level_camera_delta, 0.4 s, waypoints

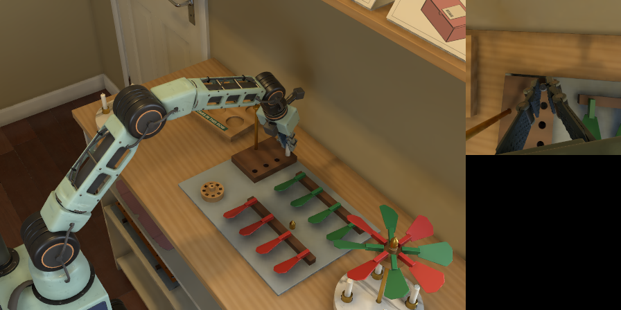R 142 1083 1262, 24 91 33, 81 0 -59, 13. Base. Camera 2019, -1 67 75, 100 2 0

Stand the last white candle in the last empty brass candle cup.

R494459497500499500487 B500500500
